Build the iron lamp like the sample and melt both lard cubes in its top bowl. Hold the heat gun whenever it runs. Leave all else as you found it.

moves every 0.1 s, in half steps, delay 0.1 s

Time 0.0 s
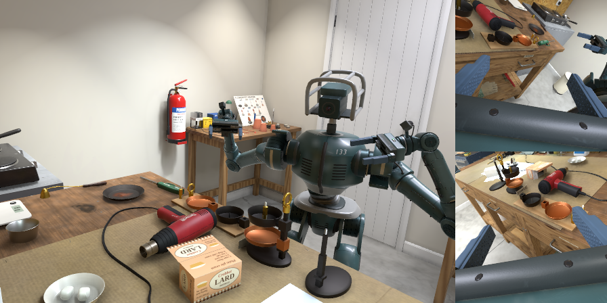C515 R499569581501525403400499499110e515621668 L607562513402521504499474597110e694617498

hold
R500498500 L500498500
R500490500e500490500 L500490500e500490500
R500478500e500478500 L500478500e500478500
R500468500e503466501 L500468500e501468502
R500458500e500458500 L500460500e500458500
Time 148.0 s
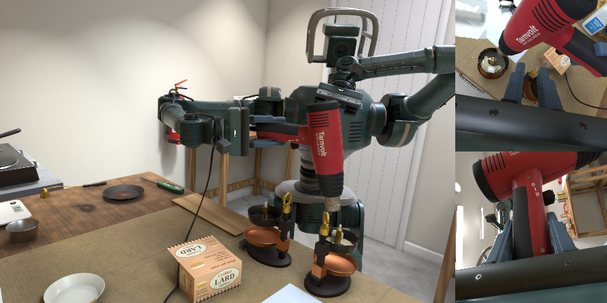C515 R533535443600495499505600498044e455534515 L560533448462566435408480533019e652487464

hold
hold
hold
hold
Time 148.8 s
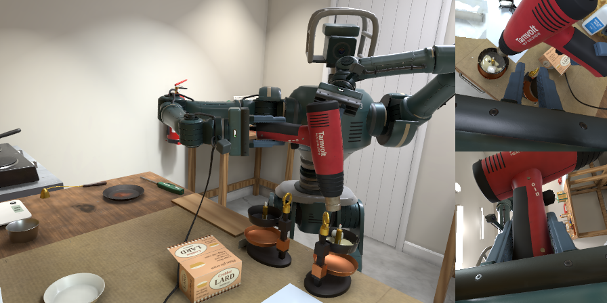C515 R533535443600495499505600498044e455534515 L560533448462566435408480533019e652487464

hold
hold
hold
hold
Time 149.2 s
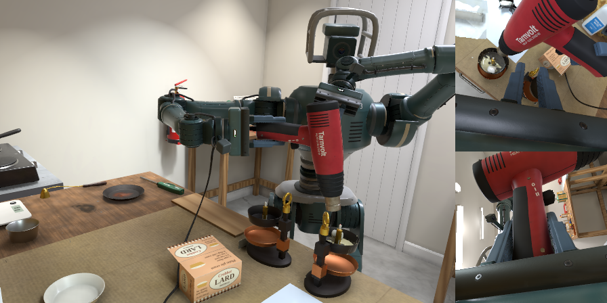C515 R533535443600495499505600498044e455534515 L560533448462566435408480533019e652487464

hold
hold
hold
hold
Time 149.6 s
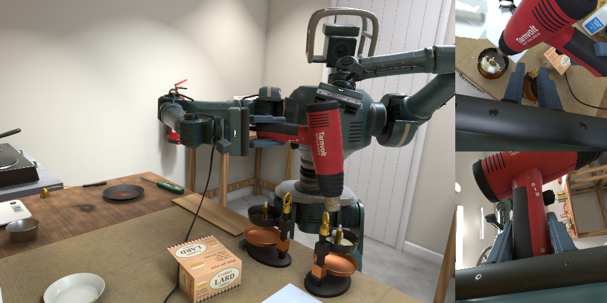C515 R533535443600495499505600498044e455534515 L560533448462566435408480533019e652487464

hold
hold
hold
hold
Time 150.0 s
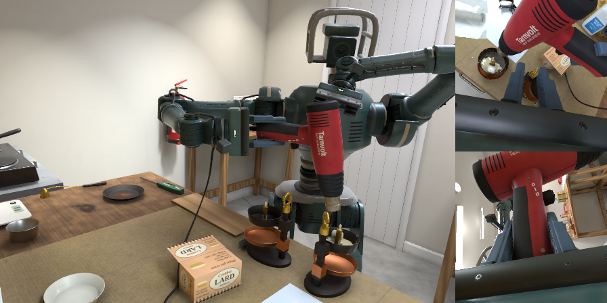C515 R533535443600495499505600498044e455534515 L560533448462566435408480533019e652487464

hold
hold
hold
hold
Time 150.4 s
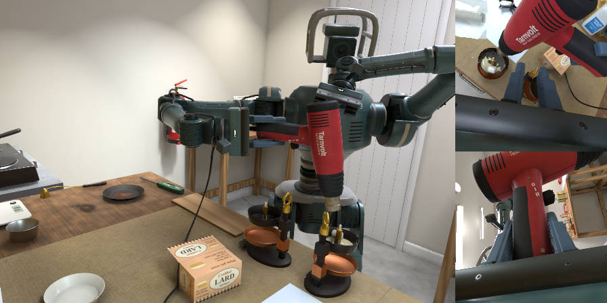C515 R533535443600495499505600498044e455534515 L560533448462566435408480533019e652487464

hold
hold
hold
hold
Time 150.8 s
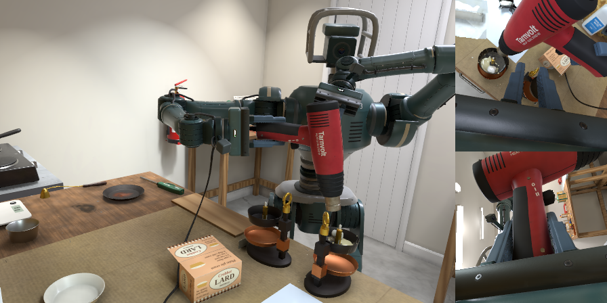C515 R533535443600495499505600498044e455534515 L560533448462566435408480533019e652487464

hold
hold
hold
hold
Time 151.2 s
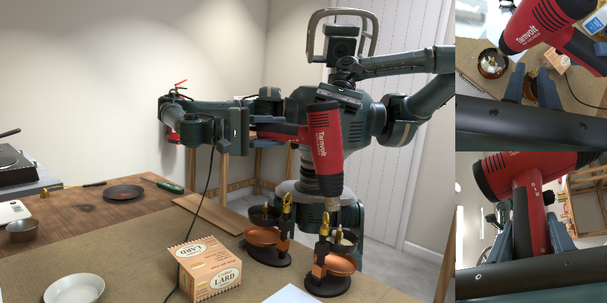C515 R533535443600495499505600498044e455534515 L560533448462566435408480533019e652487464

hold
hold
hold
hold
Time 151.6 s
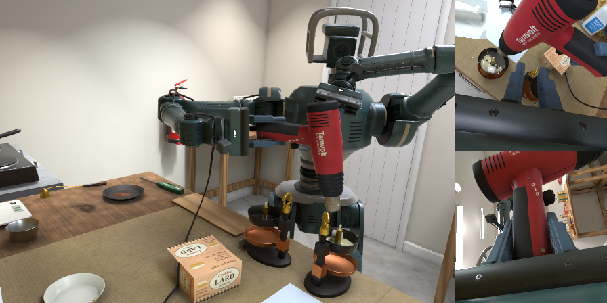C515 R533535443600495499505600498044e455534515 L560533448462566435408480533019e652487464

R504490514
R509486525
R509482534
R511482536
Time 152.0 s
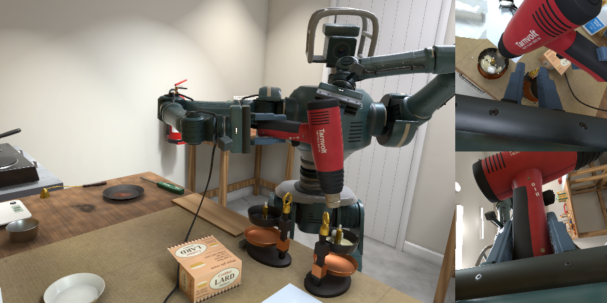C515 R534533447600495499505600498044e454534518 L560533448462566435408480533019e652487464

R510484531
R510486527
R505490516
hold
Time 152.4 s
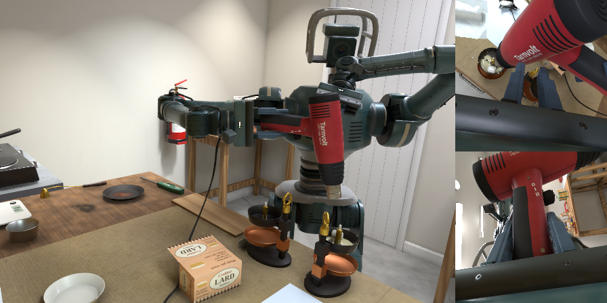C515 R536531453600495499505600498044e453534523 L560533448462566435408480533019e652487464

hold
hold
hold
hold
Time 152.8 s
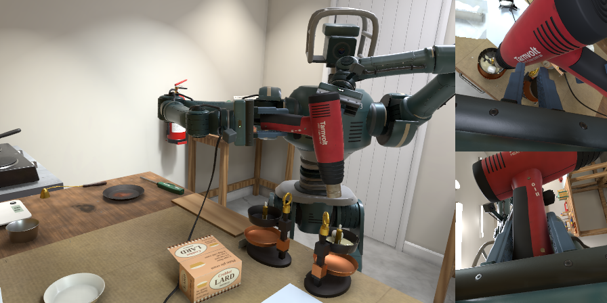C515 R536531452600495499505600498044e453534523 L560533448462566435408480533019e652487464

hold
hold
hold
hold
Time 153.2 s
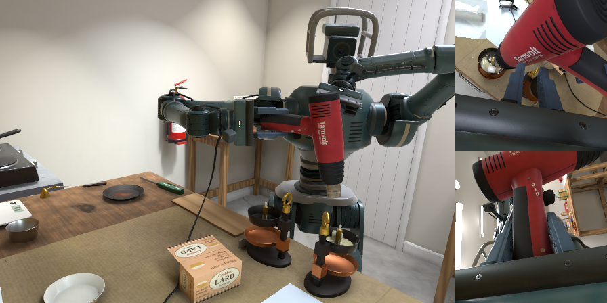C515 R536531452600495499505600498044e453534523 L560533448462566435408480533019e652487464

hold
hold
hold
hold
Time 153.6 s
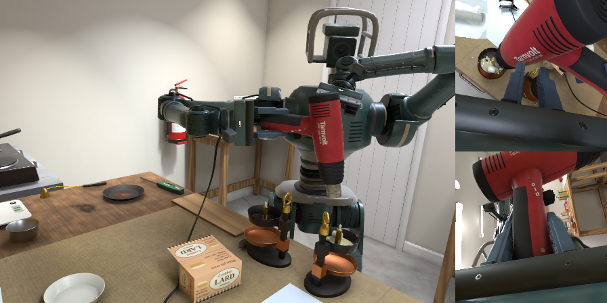C515 R536531452600495499505600498044e453534523 L560533448462566435408480533019e652487464

hold
hold
hold
hold
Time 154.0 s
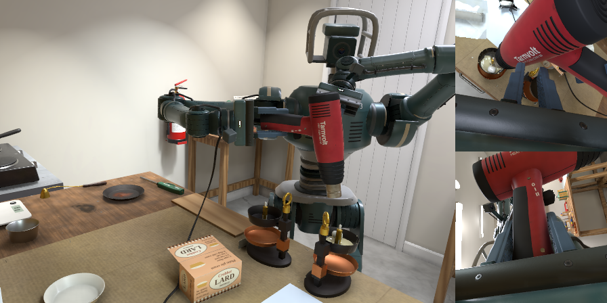C515 R536531452600495499505600498044e453534523 L560533448462566435408480533019e652487464

hold
hold
hold
hold
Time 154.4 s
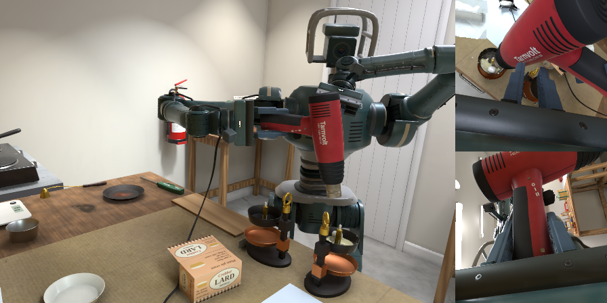C515 R536531452600495499505600498044e453534523 L560533448462566435408480533019e652487464

hold
hold
hold
hold
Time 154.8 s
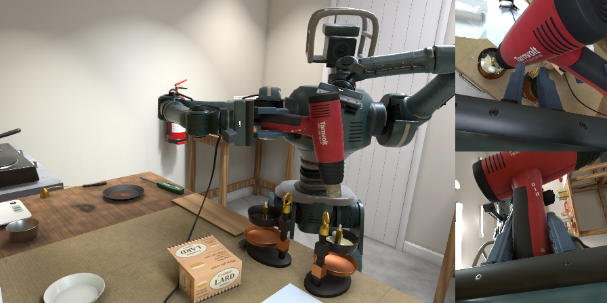C515 R536531452600495499505600498044e453534523 L560533448462566435408480533019e652487464

hold
hold
hold
hold
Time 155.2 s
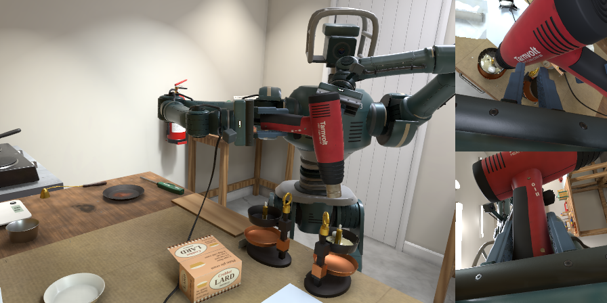C515 R536531452600495499505600498044e453534523 L560533448462566435408480533019e652487464

hold
hold
hold
hold
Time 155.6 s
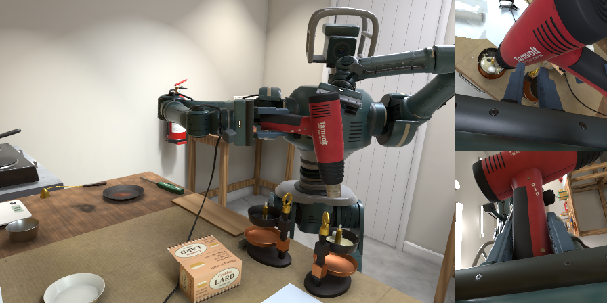C515 R536531452600495499505600498044e453534523 L560533448462566435408480533019e652487464

hold
hold
hold
hold
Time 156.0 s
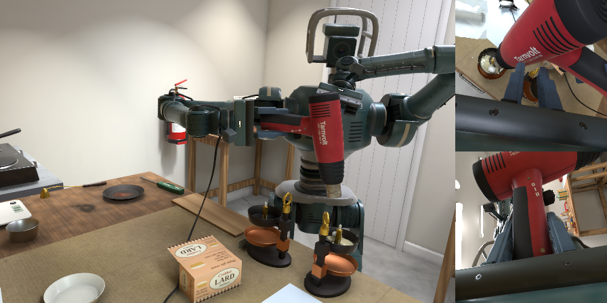C515 R536531452600495499505600498044e453534523 L560533448462566435408480533019e652487464

hold
hold
hold
hold
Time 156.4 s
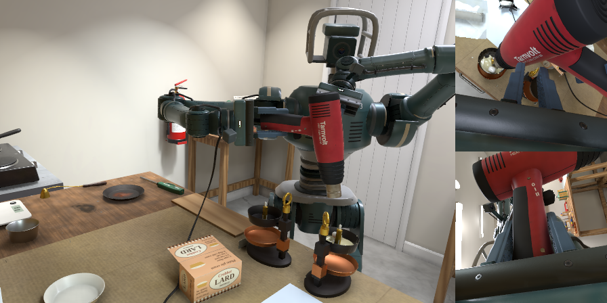C515 R536531452600495499505600498044e453534523 L560533448462566435408480533019e652487464

hold
hold
hold
hold
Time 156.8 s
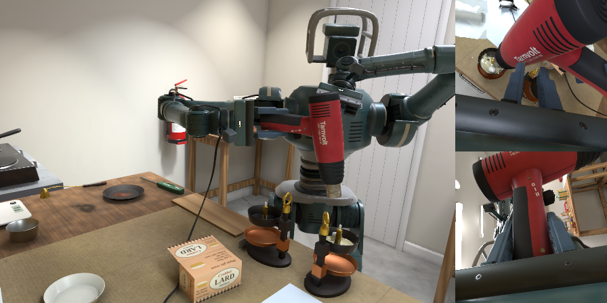C515 R536531452600495499505600498044e453534523 L560533448462566435408480533019e652487464

hold
hold
hold
hold
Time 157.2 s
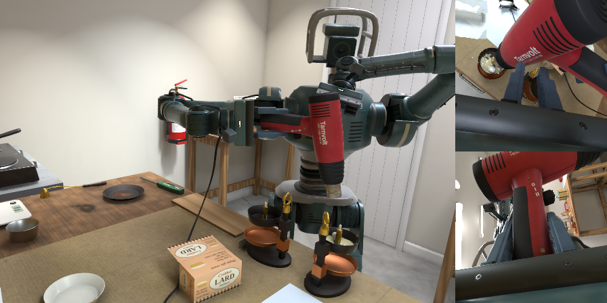C515 R536531452600495499505600498044e453534523 L560533448462566435408480533019e652487464

hold
hold
hold
hold
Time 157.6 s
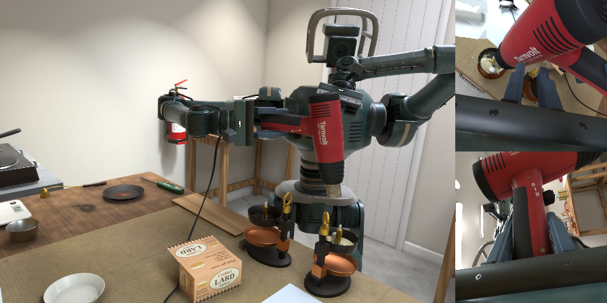C515 R536531452600495499505600498044e453534523 L560533448462566435408480533019e652487464

hold
hold
hold
hold
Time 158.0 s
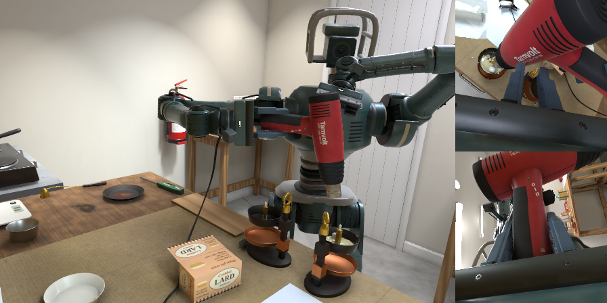C515 R536531452600495499505600498044e453534523 L560533448462566435408480533019e652487464

hold
hold
hold
hold
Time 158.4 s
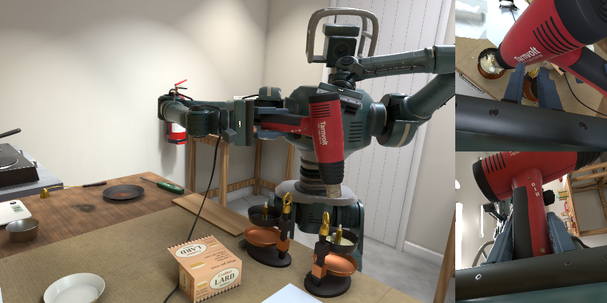C515 R536531452600495499505600498044e453534523 L560533448462566435408480533019e652487464

hold
hold
hold
hold
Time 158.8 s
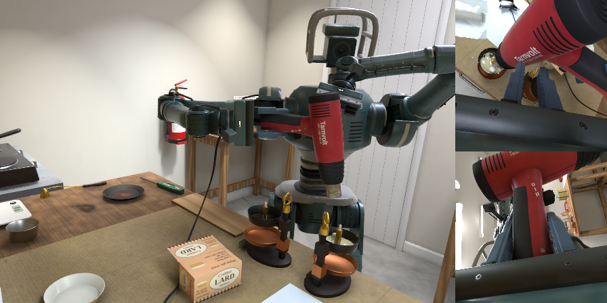C515 R536531452600495499505600498044e453534523 L560533448462566435408480533019e652487464

hold
hold
hold
hold
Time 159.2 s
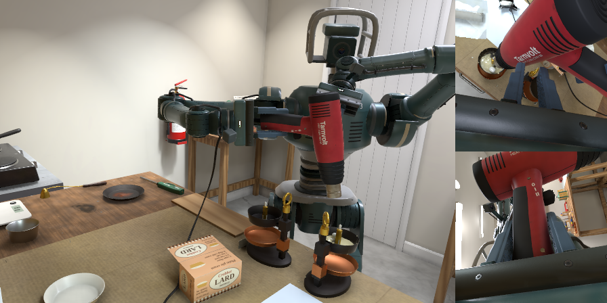C515 R536531452600495499505600498044e453534523 L560533448462566435408480533019e652487464

hold
hold
hold
hold
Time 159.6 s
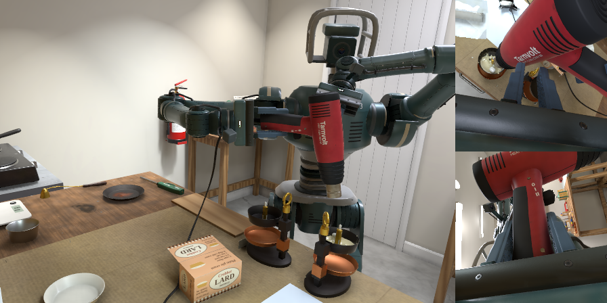C515 R536531452600495499505600498044e453534523 L560533448462566435408480533019e652487464

hold
hold
hold
hold
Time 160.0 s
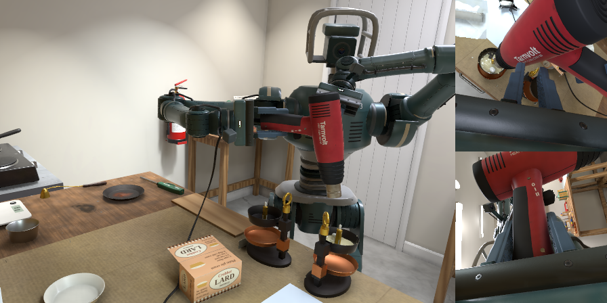C515 R536531452600495499505600498044e453534523 L560533448462566435408480533019e652487464

hold
hold
hold
hold
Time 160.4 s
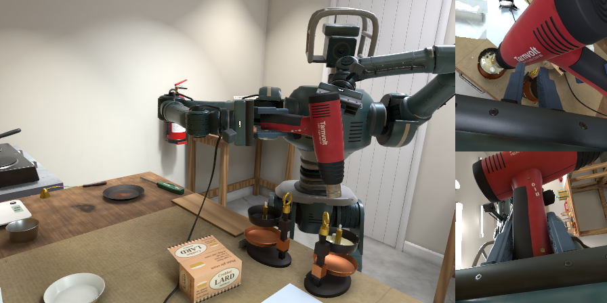C515 R536531452600495499505600498044e453534523 L560533448462566435408480533019e652487464

hold
hold
hold
hold
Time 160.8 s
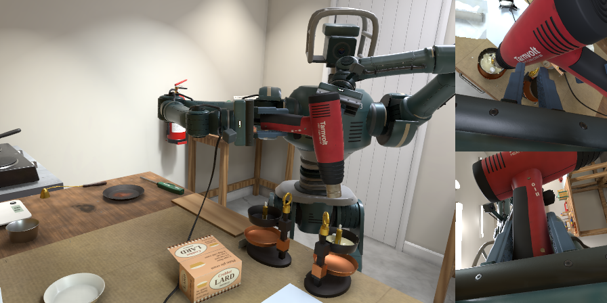C515 R536531452600495499505600498044e453534523 L560533448462566435408480533019e652487464

hold
hold
hold
hold
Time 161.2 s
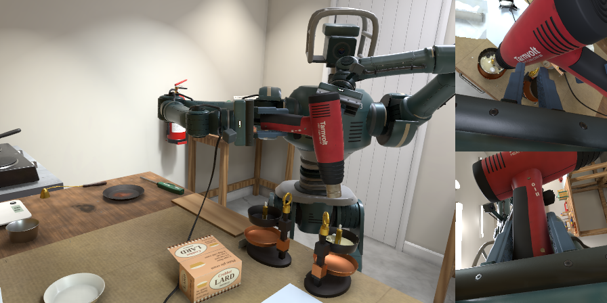C515 R536531452600495499505600498044e453534523 L560533448462566435408480533019e652487464

hold
hold
hold
hold
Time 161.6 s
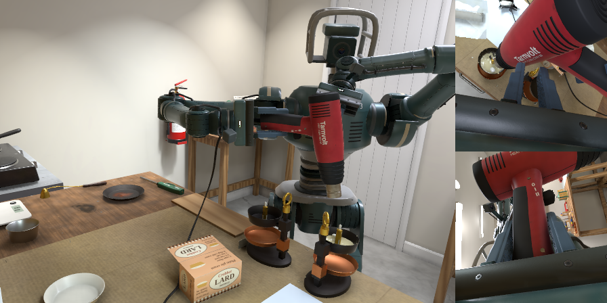C515 R536531452600495499505600498044e453534523 L560533448462566435408480533019e652487464

hold
hold
hold
hold
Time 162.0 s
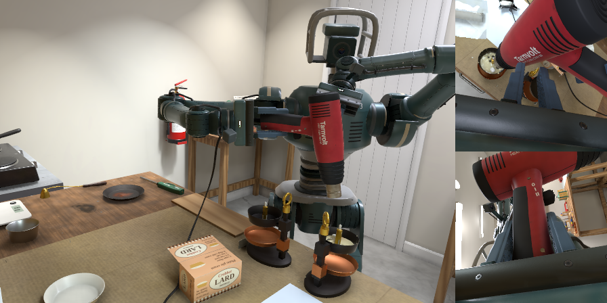C515 R536531452600495499505600498044e453534523 L560533448462566435408480533019e652487464

hold
hold
hold
hold
